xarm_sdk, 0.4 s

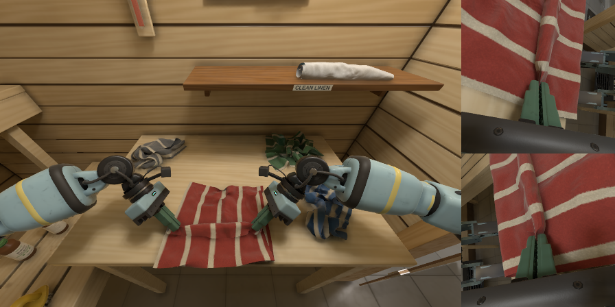R 402 -73 828, -33 60 -73, 91 0 -42, 2. L 402 157 825, -35 -59 -73, -91 1 42, 2. Base. Head 0 42. Camera 215 0 1263, 74 0 -67, 0 -100 0
right.set_servo_cartesian([402.1, -73.4, 828.0, -150.3, -33.0, 72.6])
right.set_gripper_position(16)
left.set_servo_cartesian([402.1, 157.3, 824.9, 150.1, -32.6, -73.4])
left.set_gripper_position(15)
base.move(0.0, 0.0, 0.0)
head.move(-0.1, 42.0)

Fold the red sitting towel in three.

right.set_servo_cartesian([401.6, -73.2, 826.3, -150.3, -32.7, 72.7])
right.set_gripper_position(8)
left.set_servo_cartesian([402.1, 157.6, 822.4, 150.1, -32.5, -73.4])
left.set_gripper_position(10)
base.move(0.2, -0.1, 0.0)
head.move(-0.2, 41.9)
